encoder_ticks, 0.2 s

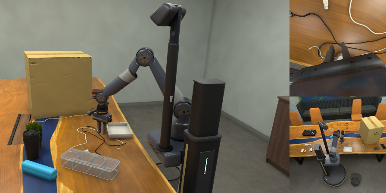R joints -67 45 87 1 49 -63, 239 434 834, -1 1 -100, 77 64 0, 24. Torso joints 467. Camera -1131 674 1491, 90 -33 -29, -33 -94 6
1283,2555,3033,2057,2601,1330,24,467

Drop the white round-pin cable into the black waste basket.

1307,2616,2900,2053,2669,1070,24,467
